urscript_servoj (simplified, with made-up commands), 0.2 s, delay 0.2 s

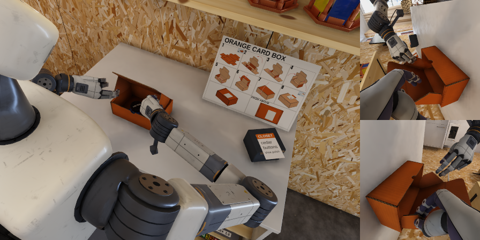R joints 47 34 -80 117 2 -42 -14, 512 32 124, 86 7 -50, -8 100 0, 0, tips 13 42 124, 21 54 125, 6 54 124, -10 43 56, -22 42 51. L joints -20 36 9 134 60 -47 -92, 453 244 150, 86 7 -51, -8 100 0, 88, tips 15 5 125, 23 -98 126, 6 -98 126, -10 -40 63, -22 -40 58. Torso joints 691. Base. Camera -32 -313 823, 58 27 -77, 50 -86 8
right: servoj([0.8258, 0.5860, -1.4007, 2.0475, 0.0393, -0.7362, -0.2455])
right: rq_move(255)
right: set_thumb([0.013, 0.042, 0.124])
right: set_index([0.021, 0.054, 0.125])
right: set_middle([0.006, 0.054, 0.124])
right: set_ring([-0.010, 0.043, 0.056])
right: set_little([-0.022, 0.042, 0.051])
left: servoj([-0.3550, 0.6342, 0.1524, 2.3384, 1.0558, -0.8157, -1.6003])
left: rq_move(21)
left: set_thumb([0.015, 0.005, 0.125])
left: set_index([0.023, -0.098, 0.126])
left: set_middle([0.006, -0.098, 0.126])
left: set_ring([-0.010, -0.040, 0.063])
left: set_little([-0.022, -0.040, 0.058])
set_torso([0.691])
set_base([0.000, 0.000, 0.0000])

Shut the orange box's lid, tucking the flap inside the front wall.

right: servoj([0.8314, 0.5841, -1.4027, 2.0449, 0.0495, -0.7395, -0.2467])
right: set_thumb([0.016, 0.068, 0.111])
right: set_index([0.020, 0.039, 0.118])
right: set_middle([0.005, 0.045, 0.121])
right: set_ring([-0.010, 0.042, 0.056])
right: set_little([-0.021, 0.042, 0.051])
left: servoj([-0.4489, 0.7279, 0.3415, 2.2835, 1.3671, -0.8131, -1.6982])
left: rq_move(15)
left: set_middle([0.006, -0.100, 0.125])
left: set_ring([-0.010, -0.040, 0.065])
left: set_little([-0.021, -0.040, 0.059])
set_torso([0.689])
